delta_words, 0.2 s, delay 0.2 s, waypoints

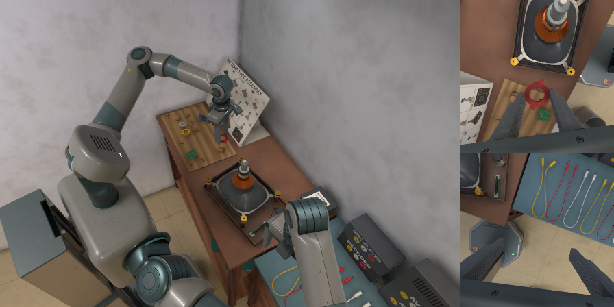R 161 766 269, 0 100 0, 63 0 -78, 128. L -21 881 846, 0 100 0, -53 0 -85, 47. Base. Camera 1144, 1 76 65, 100 -2 0

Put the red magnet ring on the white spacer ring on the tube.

R right 0 tipaway 0 L right 64 up 30 near 92 ccw 6 close 8 B500500499
